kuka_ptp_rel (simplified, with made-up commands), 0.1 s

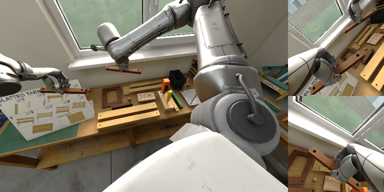R joints 106 65 -103 125 70 -86 124, 623 -242 332, 0 1 -100, 75 -67 -1, 19, tips 16 33 134, 25 68 135, 6 68 135, -11 66 131. L joints 68 52 -51 120 66 -75 40, 623 77 333, 0 0 -100, -76 65 0, 19, tips 16 -33 134, 25 -68 135, 6 -68 135, -11 -66 131. Torso joints 733. Base. Head -36 49. Camera 117 -50 669, 54 -38 -75, -58 -81 0

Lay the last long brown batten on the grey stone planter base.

R: PTP_REL {A1 0.05, A2 -0.02, A3 0.01, A4 -0.03, A5 0.13, A6 -0.09, A7 -0.12}
R: GRIP(4.2)
L: PTP_REL {A1 0.00, A2 0.03, A3 0.02, A4 0.07, A5 0.00, A6 -0.01, A7 0.04}
L: GRIP(4.0)
SET_base({forward 0.0, left -0.3, turn_left -0.01})
